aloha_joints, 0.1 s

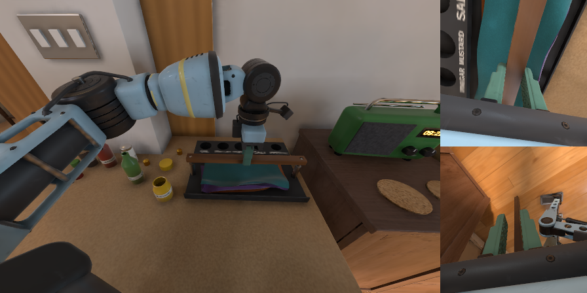R joints 141 111 -82 144 -76 105 -56, 268 -429 62, 1 0 -100, -100 -1 -1, 20. L joints 139 21 -88 86 99 -96 -5, 569 79 88, 0 0 -100, -94 -33 -1, 23. Torso joints 221. Base. Head 22 38. Camera 250 32 372, 73 29 -62, 37 -93 0
[2.422, 0.365, -1.543, 1.492, 1.733, -1.680, -0.094, 0.21, 2.455, 1.933, -1.428, 2.513, -1.331, 1.830, -0.971, 0.18, 0.221, 0.000, 0.000, 0.000, 0.382, 0.663]

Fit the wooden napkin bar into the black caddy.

[2.414, 0.367, -1.546, 1.496, 1.726, -1.674, -0.092, 0.00, 2.456, 1.933, -1.428, 2.513, -1.331, 1.829, -0.971, 0.18, 0.221, 0.000, 0.000, 0.000, 0.382, 0.663]
